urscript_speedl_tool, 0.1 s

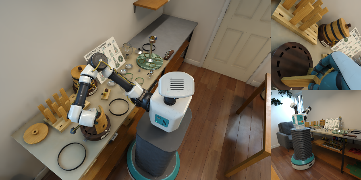R -231 857 510, 29 95 13, -58 6 81, 13, tips 15 32 125, 21 61 125, 4 60 125, -10 40 66, -22 39 60. Base. Camera 1857, 2 74 68, 100 -3 0

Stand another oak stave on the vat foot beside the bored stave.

speedl(in_tool([0.034, 0.108, -0.113, -0.05, -0.12, -0.17]), a=5)
rq_move(173)
set_thumb([-0.001, -0.075, -0.011])
set_index([0.020, 0.069, -0.001])
set_middle([0.005, 0.068, -0.001])
set_ring([0.000, 0.000, 0.000])
set_little([0.000, 0.000, 0.000])
set_base([0.000, 0.000, 0.00])
